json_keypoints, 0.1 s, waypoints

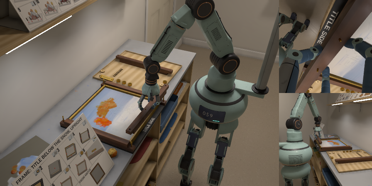R 251 -300 131, -1 0 -100, -7 -100 0, 57, tips 0 -15 147, 40 24 146, -41 25 146. Base. Camera 1407 156 1110, -74 -33 -59, -42 91 1
{"arm": {"points": [252.2, -299.1, 251.2, 253.4, -261.1, 131.1, 247.8, -337.9, 131.4], "thumb": [0.0, -14.7, 147.2], "index": [40.2, 24.4, 146.2], "middle": [-40.9, 24.7, 146.2]}, "base": [0.0, 0.0, 0.000]}

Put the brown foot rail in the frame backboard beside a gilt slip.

{"arm": {"points": [266.9, -291.2, 251.2, 267.1, -259.1, 131.4, 265.8, -322.2, 131.1], "thumb": [0.0, 6.0, 136.2], "index": [33.0, 9.1, 144.1], "middle": [-34.3, 9.9, 144.2]}, "base": [0.9, 0.0, 0.000]}
